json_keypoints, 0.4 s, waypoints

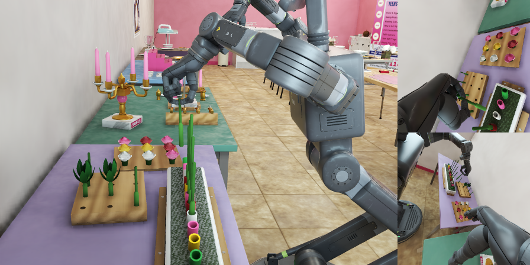R 290 -329 397, 0 0 -100, 50 86 0, 96, tips 15 -12 123, 21 106 124, 4 106 125, -13 107 122, -28 104 102. L 468 227 257, 4 25 -97, -92 39 7, 0, tips 18 -35 106, 19 -52 108, 7 -44 64, -10 -42 57, -22 -41 52. Base. Camera 385 1259 501, 2 -96 -29, -100 -3 3
{"right": {"points": [290.2, -329.3, 516.7, 261.0, -379.5, 396.7, 319.4, -279.3, 396.7], "thumb": [14.9, -12.0, 123.1], "index": [21.1, 105.6, 124.2], "middle": [4.0, 106.3, 125.3], "ring": [-12.5, 106.7, 121.6], "little": [-28.2, 104.3, 102.2]}, "left": {"points": [463.5, 196.9, 372.8, 458.6, 230.5, 257.2, 476.9, 222.6, 255.9], "thumb": [17.7, -34.8, 106.0], "index": [19.5, -52.4, 108.1], "middle": [6.5, -44.5, 64.1], "ring": [-9.9, -42.4, 57.2], "little": [-21.8, -41.1, 51.9]}, "base": [0.0, 0.0, 0.000]}

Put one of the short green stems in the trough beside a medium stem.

{"left": {"points": [438.5, 188.6, 335.1, 436.2, 227.4, 221.1, 452.7, 216.4, 218.8], "thumb": [18.5, -38.3, 104.7], "index": [20.0, -49.1, 105.8], "middle": [6.5, -44.6, 64.1], "ring": [-10.0, -42.6, 57.2], "little": [-21.1, -40.3, 52.4]}, "base": [0.0, 0.1, 0.000]}
